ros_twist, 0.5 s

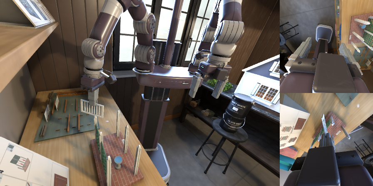R 330 -445 1140, 3 -6 -100, -93 37 -5, 2. L 414 0 1243, 0 0 -100, 0 -100 0, 94. Base. Camera 814 -340 1448, -87 17 -46, 14 98 11

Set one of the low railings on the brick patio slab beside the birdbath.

right_twist: {linear: {x: 0.170, y: 0.145, z: -0.001}, angular: {x: -0.01, y: 0.04, z: 0.69}}
right_gripper: {position: 0.000}
left_twist: {linear: {x: 0.000, y: 0.000, z: 0.000}, angular: {x: 0.00, y: 0.00, z: 0.00}}
left_gripper: {position: 0.094}
cmd_vel: {linear: {x: 0.000, y: 0.000}, angular: {z: 0.000}}
